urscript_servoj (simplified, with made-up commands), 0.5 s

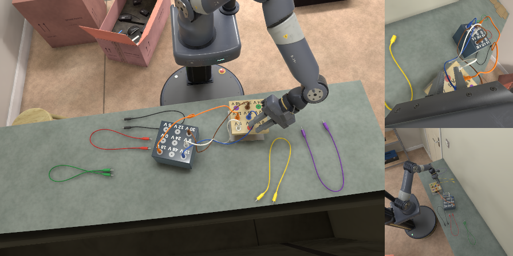R joints -38 54 76 -42 77 82, 509 164 145, 18 -69 -70, -46 -69 56, 26. Torso joints 545. Base. Camera 811 -22 968, -36 -4 -93, 9 99 -8
servoj([-0.6578, 0.9406, 1.3182, -0.7364, 1.3382, 1.4248])
rq_move(194)
set_torso([0.545])
set_base([0.000, 0.000, 0.0000])

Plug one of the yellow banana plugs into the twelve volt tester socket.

servoj([-0.6351, 1.0265, 1.2088, -0.8008, 1.3176, 0.8726])
set_base([0.000, 0.000, 0.0001])
